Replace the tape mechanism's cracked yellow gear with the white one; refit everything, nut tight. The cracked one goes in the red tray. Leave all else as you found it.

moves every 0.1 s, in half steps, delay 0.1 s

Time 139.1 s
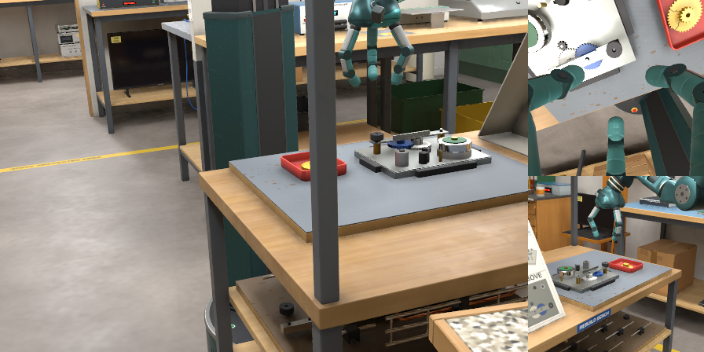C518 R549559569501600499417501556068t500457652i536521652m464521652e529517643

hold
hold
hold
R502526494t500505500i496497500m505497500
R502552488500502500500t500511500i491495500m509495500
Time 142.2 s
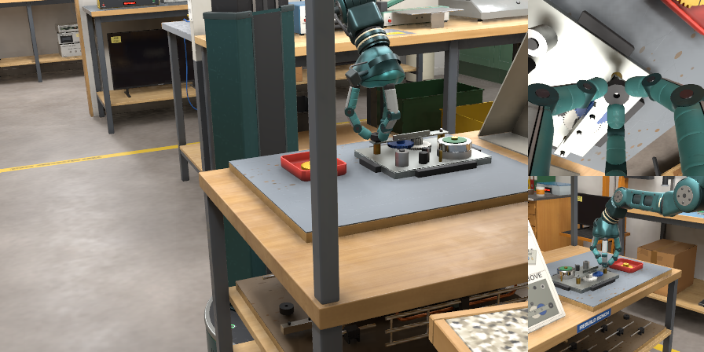C518 R550585566501600500458501591020t500482651i516510651m485509650e531518646

R500500500500496500500t500498500i501501500m499501500
R500500500502494501500
R500500500501472503500
R500502500500448500500
R498502499500436500500
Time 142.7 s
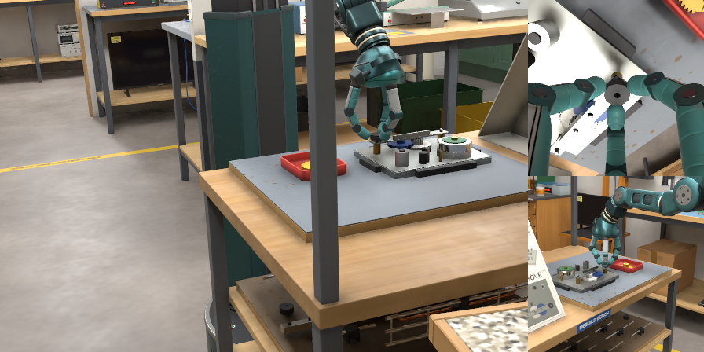C518 R550585566500600500448500586025t500480651i519511651m483510651e530518645

R500502500500440500500
R501500498501462498500
hold
R500500500
hold
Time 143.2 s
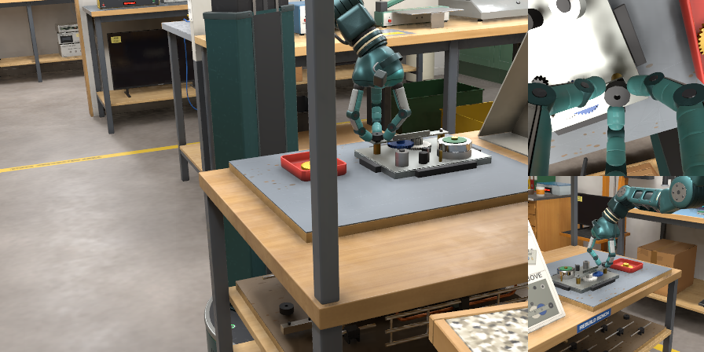C518 R550585565500600500418500558025t500480651i519511651m482510651e529516640

Rt500499502i500500502m497502502
Rt500501502i498499502
Rt500502501
Rt500505500i495497500
Rt500505500i499500499
Rt500505498i492495496m507496497
Rt500514492i479488487m520488489
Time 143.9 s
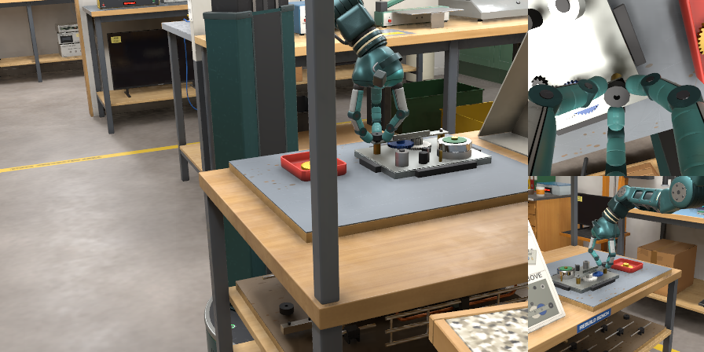C518 R550585565500600500419500558025t500482653i517510653m479512653e529516640

Rt500516490i476486485m522487487
Rt500519489i473484482m523487486
Rt500522487i470483478m526485482
Rt500526484i466481474m530483478
Rt500529481i463479469m533481474
Rt500531478i460477464m536479469
R499498502500502500500t500533477i459476462m537479467
R499498502500518500500
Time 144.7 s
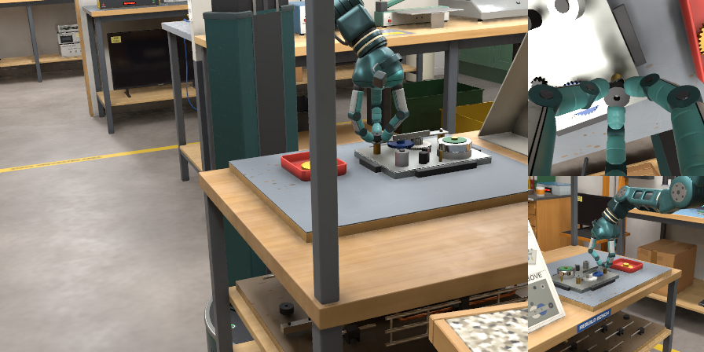C518 R550586565500600500419500559018t500484651i515509652m484509651e529516640

R499498502500536500500
R499498502500544500500
R499498502498546499500
R501498503498546499500
R502498501500542500500
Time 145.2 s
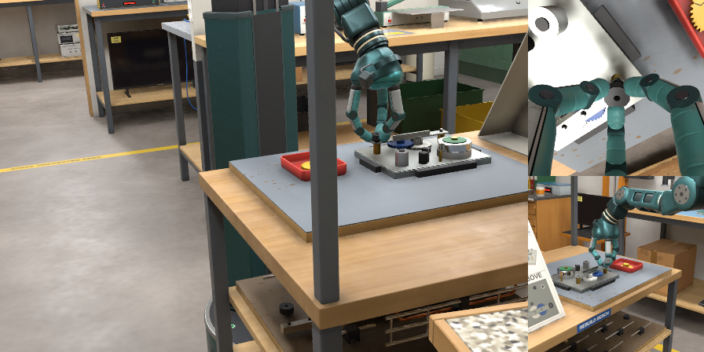C518 R549586565500600500440500580018t500484651i515509652m484509650e530517644

R502498501500528500500
hold
hold
hold
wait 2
R502498501500502500500t500527483i466479472m532482476
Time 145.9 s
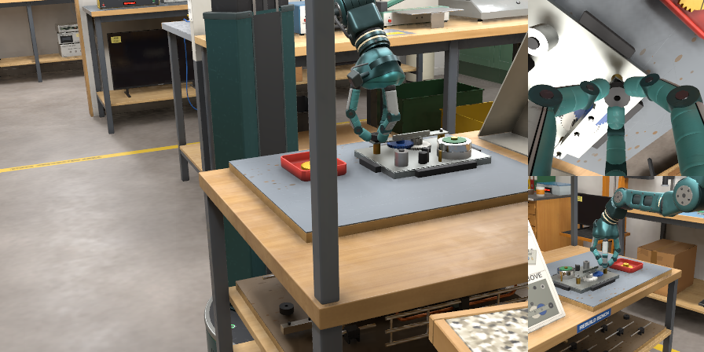C518 R549586565500600500455500590018t500484651i515509652m484509650e531518646

R502496501500498500500t500511495i485491492m514492493
Rt500499500i500500501m500500501
R500492500t500499500i501500500m499500500
R500470500t500499499i501500499m499501499
R499446502t500499500i501500499m499501499
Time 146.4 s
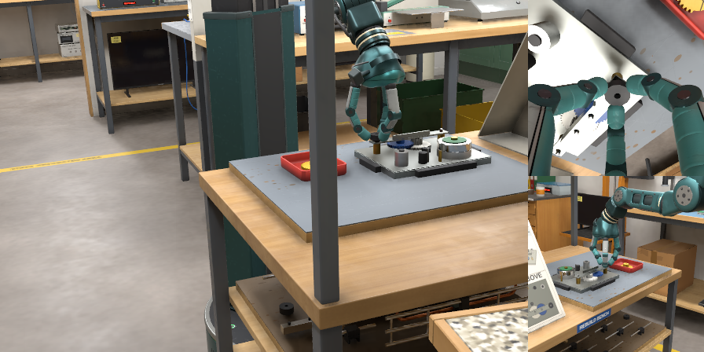C518 R549584566500600500454500589023t500482652i518510653m482510652e531518646

R498424506t500495500i505503499m495503500
R496412511t500488501i510506500m489506501
R496412516t500483501i514508500m485509501
R496422518t500481501i516509501m483510501
R498454512t500486501m489507501
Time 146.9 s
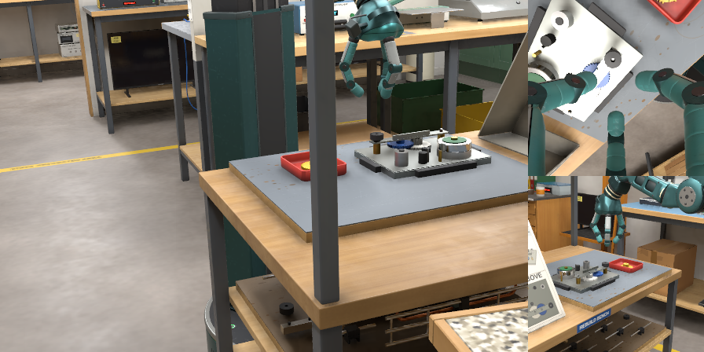C518 R549563568500600499455501589050t500467652i529516652m470517652e530518648

R499486504i507504500
Rt500497500
hold
hold
hold
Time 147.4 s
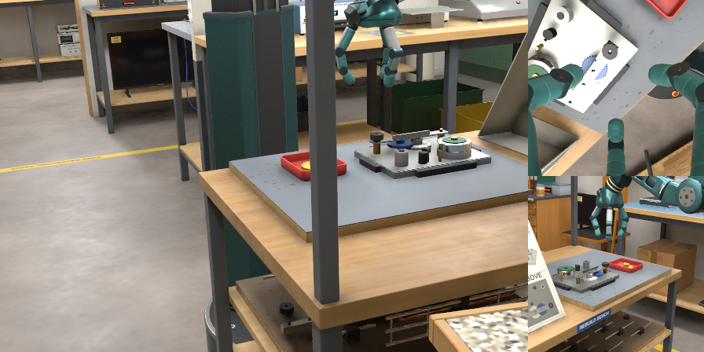C518 R549559569500600500455500589071t500456653i538522652m462522653e530518648

hold
hold
hold
hold
hold
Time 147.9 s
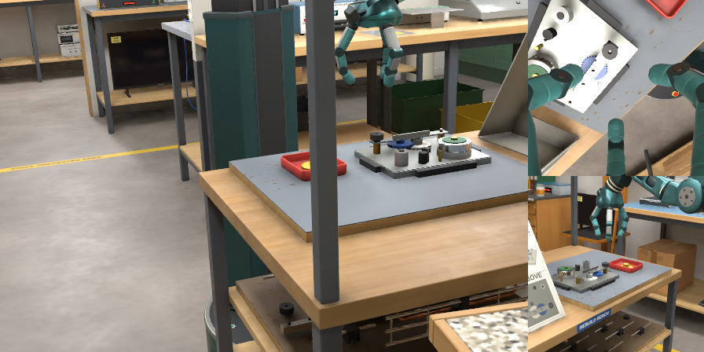C518 R549559569500600500455500589071t500456653i538522652m462522653e530518648

hold
hold
hold
hold
hold
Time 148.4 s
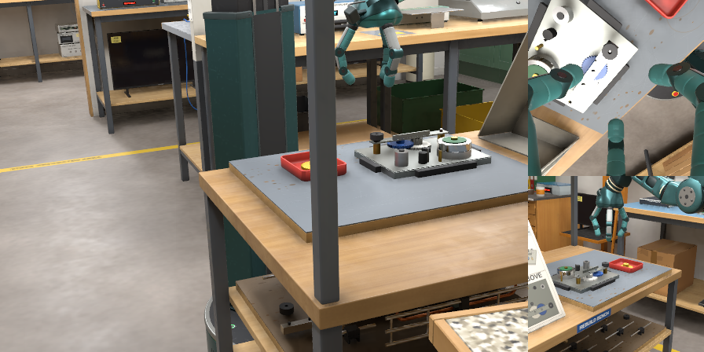C518 R549559569500600500455500589071t500456653i538522652m462522653e530518648

done
